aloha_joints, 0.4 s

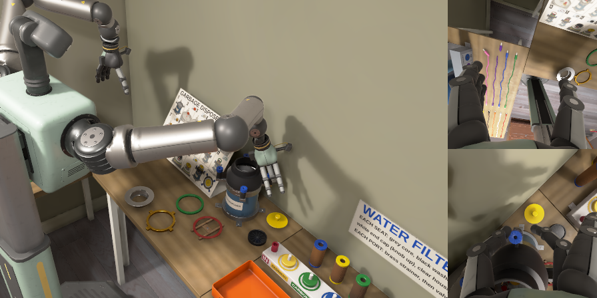R joints 112 51 -125 87 -69 -9 -97, 633 -465 198, 27 -29 -92, -76 -65 -2, 33, tips 0 -28 146, 23 101 131, 0 22 147, -23 101 130. L joints 140 41 -126 114 -75 33 -114, 478 237 347, -1 -1 -100, 0 -100 1, 126, tips 0 76 145, 23 -74 147, 0 -74 147, -23 -74 147. Torso joints 776. Base. Camera -437 -1033 1201, 64 48 -60, 64 -76 7
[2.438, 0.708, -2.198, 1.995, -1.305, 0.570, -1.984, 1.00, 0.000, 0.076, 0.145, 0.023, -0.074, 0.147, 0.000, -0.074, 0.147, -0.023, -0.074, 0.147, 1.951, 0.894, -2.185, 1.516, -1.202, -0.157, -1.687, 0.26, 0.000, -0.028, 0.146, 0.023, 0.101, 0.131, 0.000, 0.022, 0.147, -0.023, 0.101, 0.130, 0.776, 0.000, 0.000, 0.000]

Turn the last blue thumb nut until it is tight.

[2.438, 0.708, -2.197, 1.997, -1.304, 0.569, -1.981, 1.00, 0.000, 0.076, 0.145, 0.023, -0.074, 0.147, 0.000, -0.074, 0.147, -0.023, -0.074, 0.147, 1.929, 0.798, -2.192, 1.449, -1.191, -0.122, -1.649, 0.22, 0.000, -0.023, 0.145, 0.023, 0.103, 0.128, 0.000, 0.023, 0.147, -0.023, 0.103, 0.129, 0.776, 0.000, 0.000, -0.001]
